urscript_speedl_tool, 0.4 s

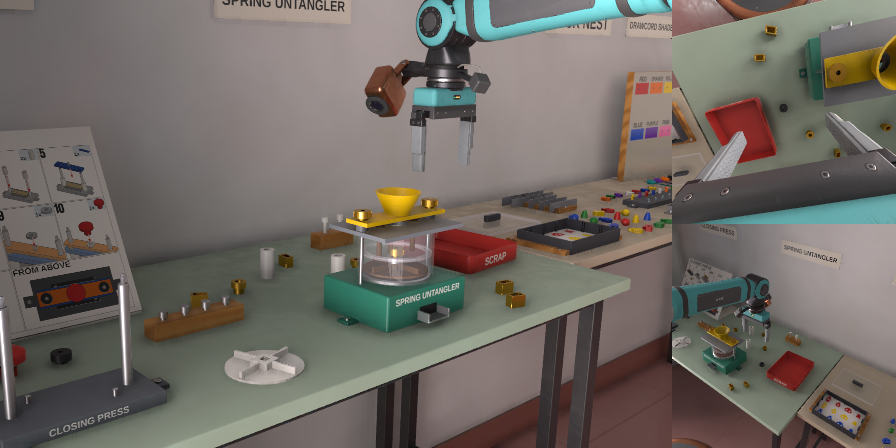R 181 185 1280, 0 100 0, -72 0 -69, 110. Camera 396, 0 23 97, 100 -2 0

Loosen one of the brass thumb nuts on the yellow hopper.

speedl(in_tool([0.078, 0.093, -0.030, 0.00, 0.00, 0.39]), a=5)
rq_move(93)
